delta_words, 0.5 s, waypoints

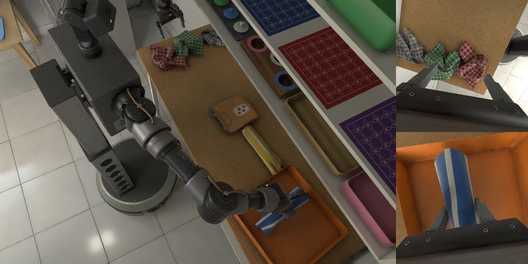R 402 1249 256, 40 91 8, 56 -17 -81, 58. L -99 1118 1114, 18 98 -9, -84 11 -54, 110. Base. Camera 2175, 2 90 44, 100 -2 0

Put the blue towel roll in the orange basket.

R left 19 down 30 away 29 tipaway 0 close 13 L left 1 away 1 tipaway 0 B500500500
